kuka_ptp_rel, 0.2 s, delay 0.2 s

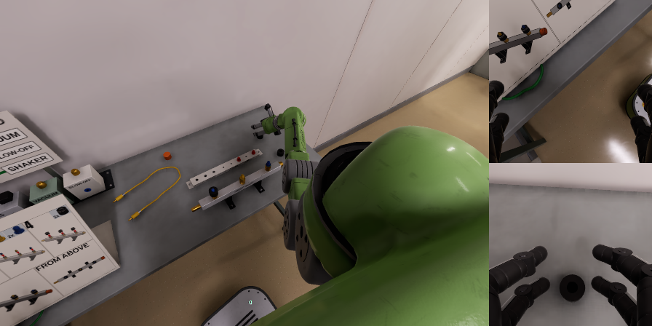R joints 44 25 32 30 57 -67 51, 653 -564 62, 73 2 -68, 3 -100 0, 44, tips 18 -30 147, 18 30 147, -18 30 147, -18 -30 147. L joints 67 -30 69 71 100 -147 46, 346 431 109, 50 -35 -79, -73 -66 -18, 126, tips 18 74 147, 18 -74 147, -18 -74 147, -18 74 147. Torso joints 785. Base. Head -37 52. Camera 92 -46 745, 49 -37 -79, -60 -80 0

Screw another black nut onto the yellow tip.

R: PTP_REL {A1 -0.01, A2 1.61, A3 -2.89, A4 -1.14, A5 0.40, A6 2.28, A7 -2.63}
